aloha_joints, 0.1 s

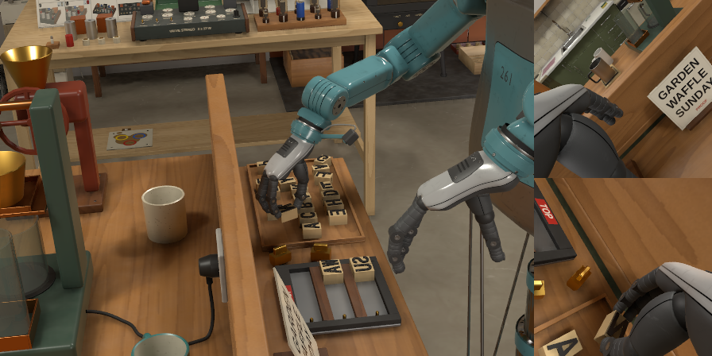R joints 12 48 -30 110 31 -58 25, 433 -279 68, -2 -1 -100, 97 22 -2, 31, tips 15 24 124, 21 70 125, 4 71 125. L joints 52 84 -43 126 74 -65 28, 416 340 312, 0 0 -100, -97 26 0, 96, tips 15 12 123, 21 -106 124, 4 -106 125. Torso joints 444. Base. Camera 834 1122 853, -23 -87 -44, -96 28 -5
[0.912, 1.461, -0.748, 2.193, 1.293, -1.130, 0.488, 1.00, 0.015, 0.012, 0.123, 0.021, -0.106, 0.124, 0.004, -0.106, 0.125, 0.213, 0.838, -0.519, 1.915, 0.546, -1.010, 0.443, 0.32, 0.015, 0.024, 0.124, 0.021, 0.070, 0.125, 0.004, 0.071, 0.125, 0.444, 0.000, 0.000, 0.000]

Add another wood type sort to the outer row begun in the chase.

[0.912, 1.461, -0.748, 2.193, 1.294, -1.130, 0.487, 1.00, 0.015, 0.012, 0.123, 0.021, -0.106, 0.124, 0.004, -0.106, 0.125, 0.319, 0.890, -0.642, 1.873, 0.828, -0.913, 0.072, 0.17, 0.016, 0.039, 0.120, 0.020, 0.060, 0.122, 0.004, 0.064, 0.123, 0.444, 0.000, 0.000, 0.000]
